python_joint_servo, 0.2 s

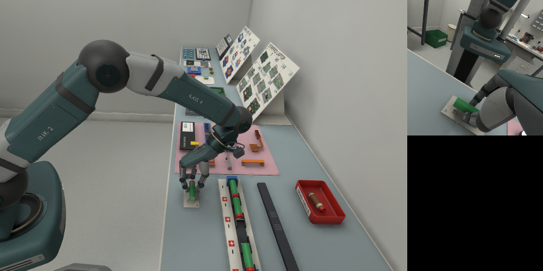R joints 5 41 83 98 -156, 488 -66 32, -13 -23 -96, -91 41 3, 5, tips 15 32 124, 16 60 125, 6 44 68. Torso joints 476. Base. Camera 256 -519 555, 41 73 -55, 89 -45 7
arm.servo_j([0.090, 0.717, 1.441, 1.703, -2.726])
arm.gripper.move(0.005)
arm.move_thumb(0.015, 0.032, 0.124)
arm.move_index(0.016, 0.060, 0.125)
arm.move_middle(0.006, 0.044, 0.068)
torso.move(0.476)
base.move(0.000, 0.000, 0.000)

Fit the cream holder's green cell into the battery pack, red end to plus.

arm.servo_j([0.091, 0.674, 1.424, 1.752, -2.704])
arm.gripper.move(0.000)
arm.move_thumb(0.016, 0.044, 0.120)
arm.move_index(0.017, 0.047, 0.121)
arm.move_middle(0.006, 0.044, 0.066)
